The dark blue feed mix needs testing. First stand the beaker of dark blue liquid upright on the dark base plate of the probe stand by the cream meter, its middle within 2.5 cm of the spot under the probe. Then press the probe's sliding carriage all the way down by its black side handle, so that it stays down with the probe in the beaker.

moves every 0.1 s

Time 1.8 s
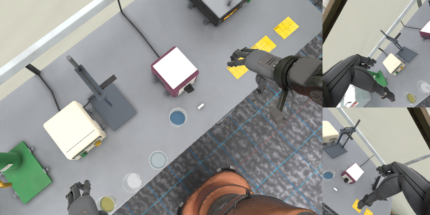C578 R551641297500600499436500577081t513490603i518589604m503590605r489590602e625591227 L466638227500600500564500424081t513510603i518411604m503411605r489410602e527591145

hold
R500501500 L500501500
R500506500e500506500 L500506500e500506500
R500513500e500514500 L500513500e500514500
R500519500e500520500 L501519500e500520500
R500523500e500521500 L500523500e500521500
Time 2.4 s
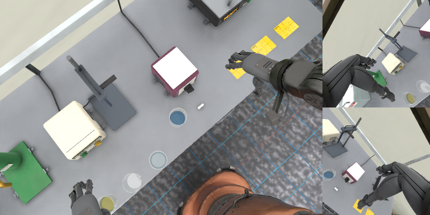C578 R551647297500600499436500577081t513490603i518589604m503590605r489590602e625596227 L466644227500600500564500424081t513510603i518411604m503411605r489410602e527596146

R501525500e500521500 L500525500e500521500
R501523499e500521500 L500523499e500521500
R500522499e500521500 L501522500e500521500
R500521499e500521500 L501521500e500521500
R500520500e500521500 L500521500e500521500
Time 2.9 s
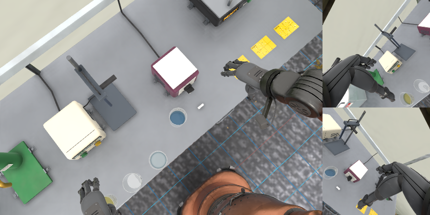C578 R551660297500600499436500577081t513490603i518589604m503590605r489590602e625607227 L466657227500600500564500424081t513510603i518411604m503411605r489410602e527608145

R500520500e500521500 L500520499e500521500
R500520500e500521500 L500520499e500521500
R500520500e500521500 L500519500e500521500
R500520500e500521500 L500520500e500521500
R500520500e500521500 L500520500e500521500
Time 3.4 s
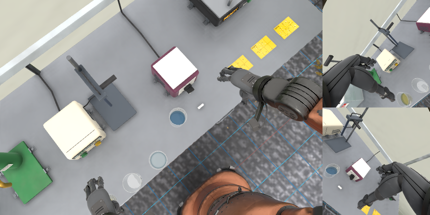C578 R551671297500600499436500577081t513490603i518589604m503590605r489590602e625619227 L466668227500600500564500424081t513510603i518411604m503411605r489410602e527619145

R501520500e500521500 L500520500e500521500
R501520499e500521500 L500520500e500521500
R500517499e500521500 L500518500e500521500
R500512500e500519500 L500512500e500519500
R500506500e500511500 L501506500e500511500
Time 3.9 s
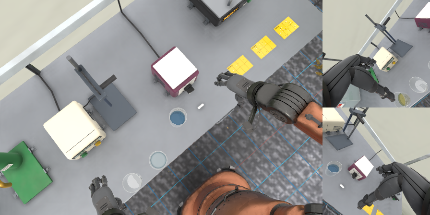C578 R551681297500600499436500577081t513490603i518589604m503590605r489590602e625630227 L466678227500600500564500424081t513510603i518411604m503411605r489410602e527631146

hold
L500499499
hold
hold
R495508505498502504500
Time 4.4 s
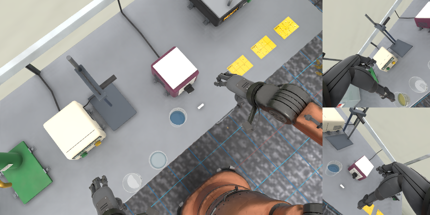C578 R551681297500600499436500577081t513490603i518589604m503590605r489590602e625631227 L466678227500600500564500424081t513510603i518411604m503411605r489410602e527631145

R489516510497504508500
R485523513496506511500
R483527513494507514500
R484529511494508515500
R486529508494508515500
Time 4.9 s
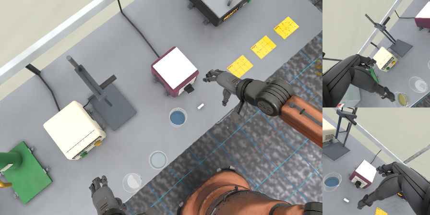C578 R543693303478597492446495584081t513490603i518589604m503590605r489590602e620633232 L466678227500600500564500424081t513510603i518411604m503411605r489410602e527631145

R488530505494508516500
R490530502494508516500
R493530500494508515500
R495530498494508515500
R498530495494508515500
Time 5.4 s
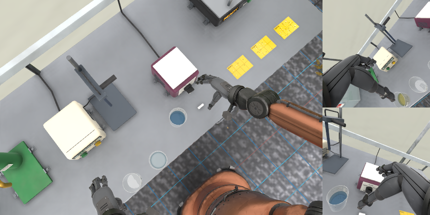C578 R537710303450585487462492592081t513490603i518589604m503590605r489590602e621638241 L466678227500600500564500424081t513510603i518411604m503411605r489410602e527631145

R500529494494508514500
R500529492494508515500e525526531 L501500500
R500529490494508516500e523530531
R501529489494508516500e521533530
R502530488494508515500e519536530
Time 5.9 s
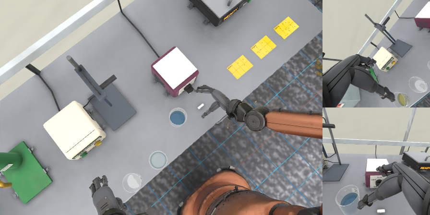C578 R536726299426567488478494597081t513490603i518589604m503590605r489590602e634652257 L466678227500600500564500424081t513510603i518411604m503411605r489410602e527631145

R503530488494508515500e516540529
R503529488495507515500e513542526
R502523490496506512500e509537520
R501516493497504508500e506528514
R500509496498502505500e503516508
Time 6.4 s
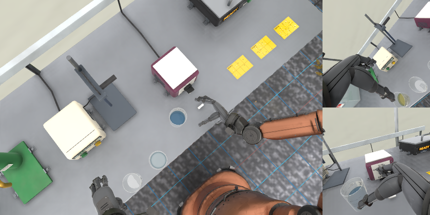C578 R537738293412547493491499600081t513490603i518589604m503590605r489590602e640672269 L466678227500600500564500424081t513510603i518411604m503411605r489410602e527631145

Re499504502
hold
hold
R493504499
R485509498
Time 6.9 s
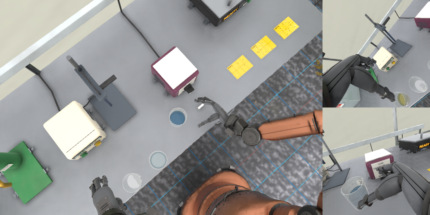C578 R535740293411545493492500600081t513490603i518589604m503590605r489590602e639674271 L467678227500600500564500424081t513510603i518411604m503411605r489410602e527631145

R477513497
R471516496
R469516496
R470515497t500505501i500495501m500495500r500495500e473521508
R477512498e479517505
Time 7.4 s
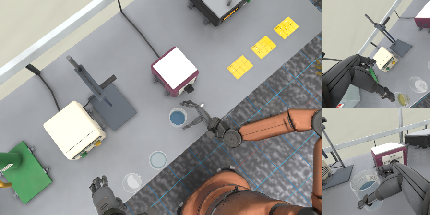C578 R520748291411545493492500600081t513490604i518588605m503589605r489589602e625684276 L466678227500600500564500424081t513510603i518411604m503411605r489410602e527631145

R485508499t500504501i500494501m500495500r500495500e487511503
R493503499t500506500i500495500m500495500r500495500
Rt500506500i500495500m500495500r500495500
R500500500i500496500m500495500r500495500
Rt500498500i500496500m500495500r500495500
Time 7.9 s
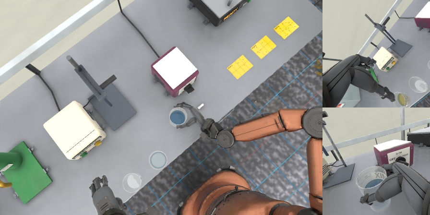C578 R516750291411545493492500600068t513499604i518579605m503581605r490580602e622687277 L466678227500600500564500424081t513510603i518411604m503411605r489410602e527631145

Ri500495500m500495500r500495500
Ri500501500m500495500r500495500
Ri500502500m500495500r500495500
Rt500502500i500499500m500499500r500495500
Rt500509501i500494500m500499500
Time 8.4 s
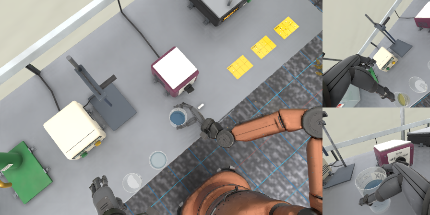C578 R516750291411545493492500600069t513495604i518578605m503576605r490573602e622687277 L466678227500600500564500424081t513510603i518411604m503411605r489410602e527631145

Rt500516502i500490500m500497500
R500499500t500520501i500490500m500495499r500498500
R500494500r500497500
R500487500i500490500m500493500
R500484499t501517501
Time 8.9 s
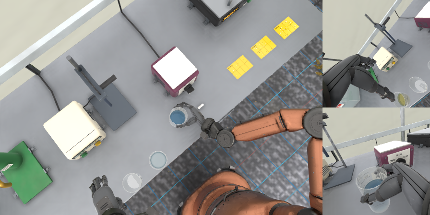C578 R516748291411545493492500600063t512499605i518574605m503576605r489573602e622684276 L466678227500600500564500424081t513510603i518411604m503411605r489410602e527631145

R501485499m500493500
R501491500
R500496500
hold
hold
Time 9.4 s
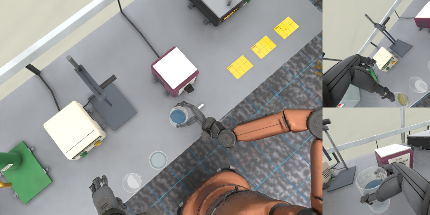C578 R516744291411545493492500600063t512499605i518574605m503576605r489573602e622681275 L466678227500600500564500424081t513510603i518411604m503411605r489410602e527631145

R494499499500501500500
R486500498
R476500496500501500500
R468499496500502500500
R460499498500502500500
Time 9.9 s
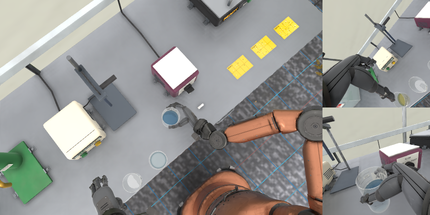C578 R506744290411545494494500600063t512499605i518574605m503576605r489573602e613683275 L466678227500600500564500424081t513510603i518411604m503411605r489410602e527631145

R455499500500503500500
R453499503500503500500
R452499505500503500500
R453499507500503500500
R453499508500503500500
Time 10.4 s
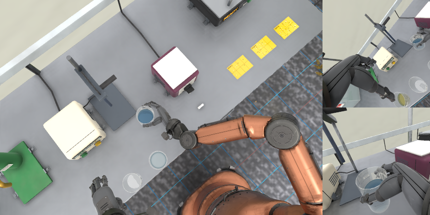C578 R481744292411545499499500600063t512499605i518574605m503576605r489573602e590689269 L466678227500600500564500424081t513510603i518411604m503411605r489410602e527631145

R453498510500503500500e460519481
R455499511
R459500511500502500500
R465500511500503500500
R474502508
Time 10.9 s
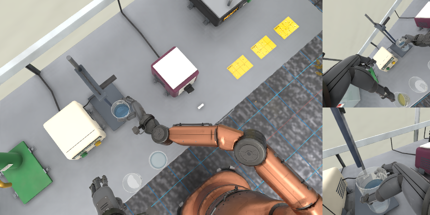C578 R457744298411546503503500600063t512499605i518574605m503576605r489573602e569700257 L466678227500600500564500424081t513510603i518411604m503411605r489410602e527631145

R483506506
R491509504
R497510502
R499506501
hold
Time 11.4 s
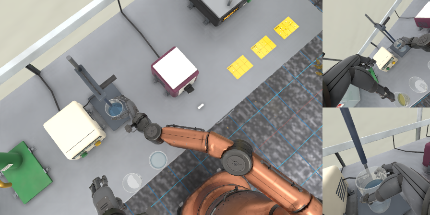C578 R452748299411545503503500600063t513499605i518574605m503576605r489573602e563707251 L466678227500600500564500424081t513510603i518411604m503411605r489410602e527631145

R501501500500501500500
hold
hold
Rt500513501i499493500m500495500
R500500500t500504501i500498500m500498500r500499500
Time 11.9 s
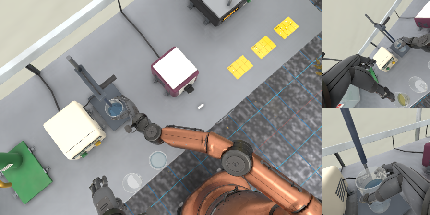C578 R452748299411545504504499600063t513499605i518574605m503576605r490573602e563707250 L466678227500600500564500424081t513510603i518411604m503411605r489410602e527631145

Rt500499500i500501500m500501500r500501500
Rt500497500i500503500m500503500r500504500
Rt500496500i500505500m500506500r500506500
R500499501t500493499i500514499m500514500r500513500
Rt500493498i500512499m500512500
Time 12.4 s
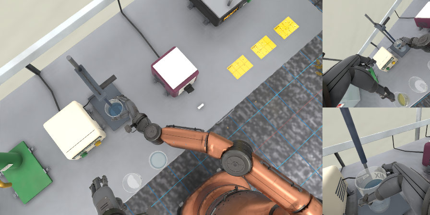C578 R452748300411545504504500600077t513492604i518581606m503582606r489580602e563707250 L466678227500600500564500424081t513510603i518411604m503411605r489410602e527631145

R500499500t500494498m500507500r500508500
Rt500498499r500505500
Rt500501500i499500500
hold
R501499499
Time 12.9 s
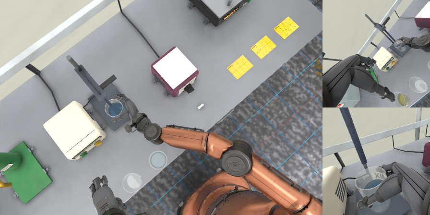C578 R452748300411545504504500600081t513489603i518589604m503590606r489590602e563707250 L466678227500600500564500424081t513510603i518411604m503411605r489410602e527631145

hold
hold
R500499500
hold
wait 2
R509494500
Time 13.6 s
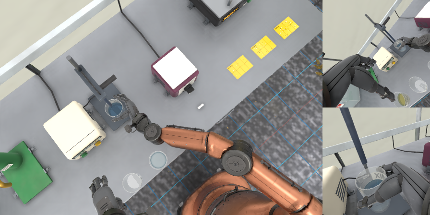C578 R452748299411545504504500600081t513490603i517589604m503590606r489590602e563707250 L466678227500600500564500424081t513510603i518411604m503411605r489410602e527631145

R520489499t500509501i500495501m500495499r500495500
R531482499t500511501
R536478498501499499500i500494501m500496500
R533471498506498497500t500508501i500495500m500494500r500496500
R525466499511497495500t500507500i500495500m500494500r500496500
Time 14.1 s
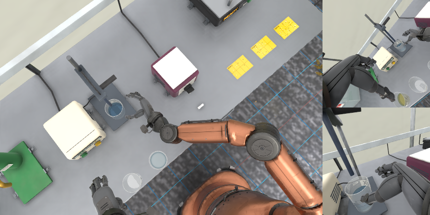C578 R469736299412548506503493600068t513502604i517581606m503582605r489584602e578690262 L466678227500600500564500424081t513510603i518411604m503411605r489410602e527631145

R513464500515497494500t500507500i500496500m500495500r500496500e514472501
R503466500517496493500i500496500m500495500r500496500
R498466500517496492500t500506500i500495500m500495500r500496500
R498466500517496492500t500506500m500495500r500496500
R499466500518496492500t500506500i500496500m500495500r500496500
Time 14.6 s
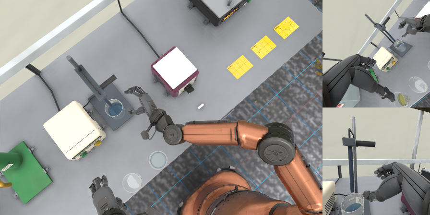C578 R470718300419556516493463593051t513511604i517574605m503575605r490578602e581676260 L466678227500600500564500424081t513510603i518411604m503411605r489410602e527631145

R499467500518496493500i500495500m500495500r500496500
R499467501518497493500t500503500m500495500r500496500
R499467501518497492500t500503500i500495500m500495500r500496500
R498466500517496492500i500495500m500495500r500496500
R499467501517496493500t500503500i500495500m500495500r500495500
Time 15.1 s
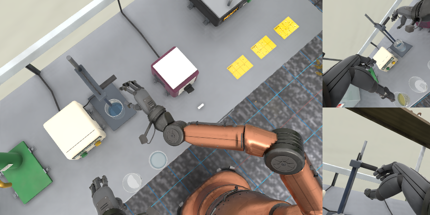C578 R470700300426560530479437574040t513515604i517567605m503567605r490572602e582667254 L466678227500600500564500424081t513510603i518411604m503411605r489410602e527631145

R499468501518496493500t500503500i500495500m500495500r500495500
R498469502518497493500i500495500m500495500r500495500
R495472503516497493500t500497500i500495500m500495500r500495500
R493477504515497493500i500495500m500495500r500495500
R492484506513497494500i500495500m500495500r500495500
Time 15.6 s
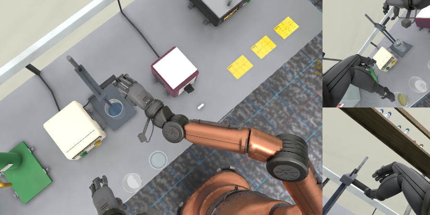C578 R467685303431558544465421550033t513514604i517560605m504560605r490564602e581662250 L466678227500600500564500424081t513510603i518411604m503411605r489410602e527631145

R490489507511498495500i500495500m500495500r500495500
R488495510509498496500i500494500m500495500r500494500
R485498512509498497500i501494500m500495500r500494500
R484502513508498497500i501494500m500495500r500494500
R485503512506499497500i500494500m500495500r500494500
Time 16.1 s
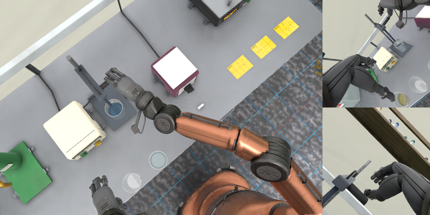C578 R461684308433555550458417536027t513513604i518552606m504553605r490557603e574669249 L466678227500600500564500424081t513510603i518411604m503411605r489410602e527631145

R491502508i500494500m500495500r500494500
R497500502501500500500i500494500m500495500r500494500
Ri500494500m500495500r500494500
Ri500494499m500495500r500494500
Ri500496499m500495500r500494500
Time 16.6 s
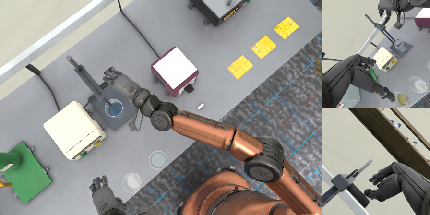C578 R458684310434555552457416534018t513513604i518543605m504545605r490547603e571673248 L466678227500600500564500424081t513510603i518411604m503411605r489410602e527631145

R500500500t500506500i500497499m500499500r500494499
Rt501519497i499491497m500497498
Rt500508500i500500501m500498500
Rt500506500
R498504501t499503501i500504501
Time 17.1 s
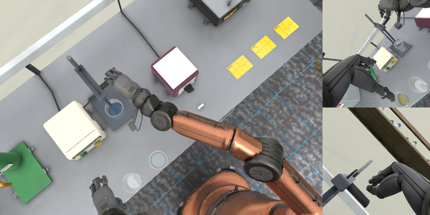C578 R458684311434555552457416534004t513524604i518539605m504542605r490542602e570673248 L466678227500600500564500424081t513510603i518411604m503411605r489410602e527631145

R496509503
R496512504t500505501
R497513504t500505500
R498515502t500505500
R499519501t500506500
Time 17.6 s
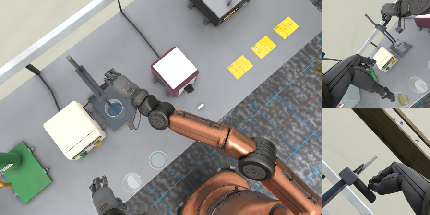C578 R456692312434555552457416534000t512531604i517540605m504542605r490542602e568679249 L466678227500600500564500424081t513510603i518411604m503411605r489410602e527631145

R500527500t500505500
R500534500t500506500
R500538500t501505498i500499499m500499499e500521510
R500538500t501504499i500499500e499522508
R500531501t501503499
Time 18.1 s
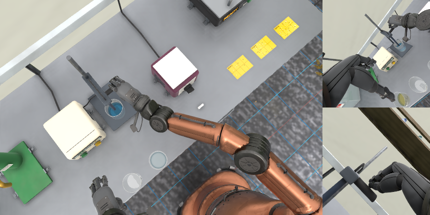C578 R456710312434555551457416534000t512534605i517541605m504541605r490542602e568687253 L466678227500600500564500424081t513510603i518411604m503411605r489410602e527631145

R500524500t501505499
R500517500i500498499
R500514500t501504499
R500508500t501502499
Rt501508496i499494498m500497499
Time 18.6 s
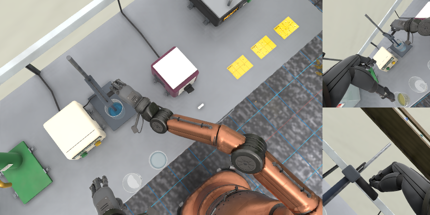C578 R456717312434554552458416533000t512537604i518543606m503542605r490542602e567692253 L467678227500600500564500424081t513510603i518411604m503411605r489410602e527631145

Rt503520488i499486493m501492496
Rt507535473i497475485m501487492
Rt506531477i499477486m501488493
R500492500t505523485i501481491m500491495
R501479500t504516489i500488494m500493496
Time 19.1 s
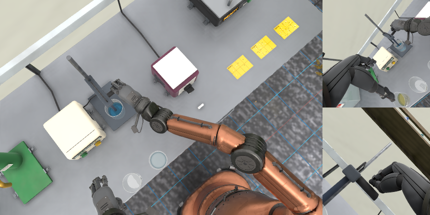C578 R456715312434555551457416534000t510541601i517540604m504542605r490542602e567692253 L466678227500600500564500424081t513510603i518411604m503411605r489410602e527632145

R505468498t502506496i501499500m500502500r499508503
R510463495t500477504i504526504m498526504r498528505
R520465490t499453502i504546500m498544503r499539502
R531469486t499450501i503542499m499540501r500538498
R538474484t501463497i500530495m501524498r502524496
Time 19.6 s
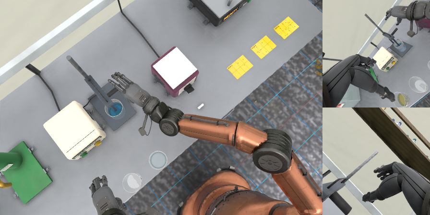C578 R465699308434554552457416534062t509504605i520578607m501578609r488577605e577673254 L466678227500600500564500424081t513510603i518411604m503411605r489410602e527632145

R539478483m502512497r501513497
R532484486t502494499r501505498
R522490490i499502499
R511495494t501501500m500501499
Rm500500499
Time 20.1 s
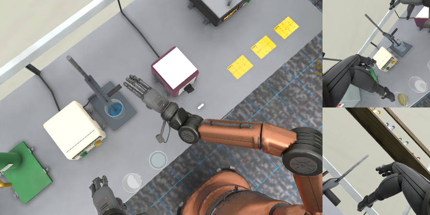C578 R479692302434555552457416534081t511487602i519588605m503590606r489590602e591659254 L466678227500600500564500424081t513510603i518411604m503411605r489410602e527632145

Ri499501499
R500500500501500500500t501501501
Rt501501501
Rt501501501
Ri500503499
R500499500
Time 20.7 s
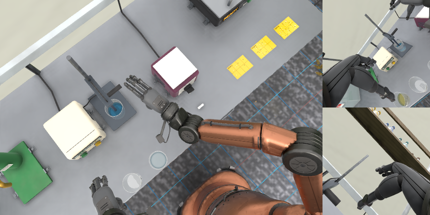C578 R479692302434554552457416533081t513489603i518586605m503590605r489590602e591659254 L466678227500600500564500424081t513510603i518411604m503411605r489410602e527632145

hold
hold
hold
hold
hold
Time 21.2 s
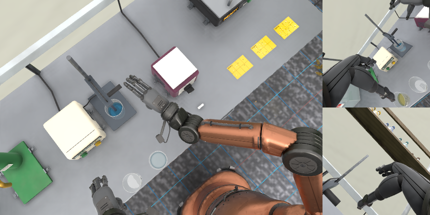C578 R479692302434554552457416533081t513489603i518588605m503590605r489590602e591659254 L466678227500600500564500424081t513510603i518411604m503411605r489410602e527632145

hold
hold
hold
hold
hold
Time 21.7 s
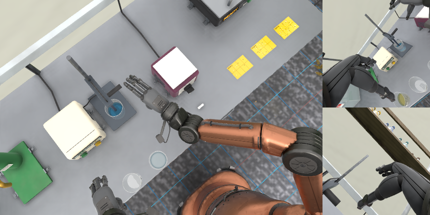C578 R479692302434554552457416533081t513489603i518588605m503590605r489590602e591659254 L466678227500600500564500424081t513510603i518411604m503411605r489410602e527632145

done
